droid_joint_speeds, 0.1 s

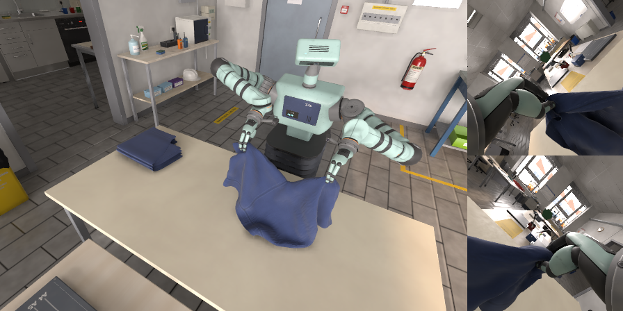R joints 120 56 -96 114 -155 82 -106, 579 -75 283, 39 1 -92, 92 2 39, 2, tips 13 35 103, 17 50 105, 4 49 104. L joints 60 69 -26 119 71 -91 80, 579 251 283, 40 -1 -92, -92 3 -40, 0, tips 20 -39 102, 18 -50 106, 6 -40 102. Torso joints 210. Base. Camera 1267 248 811, -71 -38 -60, -51 86 5

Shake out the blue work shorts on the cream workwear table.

[-0.15, 0.04, -0.05, 0.37, -0.04, 0.07, 0.21, 1.00, 0.000, 0.000, 0.000, 0.000, 0.000, 0.000, 0.000, 0.000, 0.000, -0.39, 0.20, 0.03, 0.38, 0.12, 0.03, 0.23, 1.00, 0.000, 0.000, 0.000, 0.000, 0.000, 0.000, 0.000, 0.000, 0.000, 0.000, 0.000, 0.000, 0.00]
